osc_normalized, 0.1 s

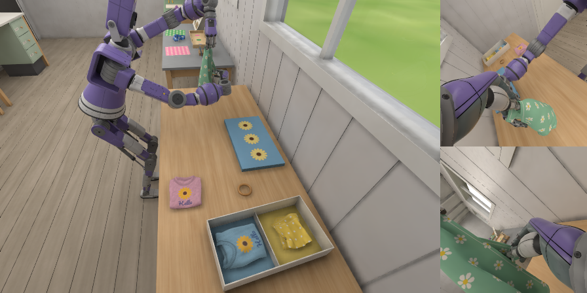R 587 71 254, -58 81 -10, 81 58 0, 0, tips 19 44 125, 20 57 127, 7 47 126, -13 47 122. L 546 65 414, 0 17 -98, 1 98 17, 0, tips 19 -47 125, 25 -56 127, 5 -46 125, -12 -47 122. Base. Camera 390 -1202 841, 14 70 -70, 99 -16 4

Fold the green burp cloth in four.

[0.000, 0.000, 0.000, 0.000, 0.000, 0.000, 0.99, 0.000, 0.000, 0.000, 0.000, 0.000, 0.000, 0.000, 0.000, 0.000, 0.000, 0.000, 0.000, 0.000, 0.000, 0.000, 0.000, 0.000, 0.000, 0.99, 0.000, 0.000, 0.000, 0.000, 0.000, 0.000, 0.000, 0.000, 0.000, 0.000, 0.000, 0.000, 0.000, 0.000, 0.000]
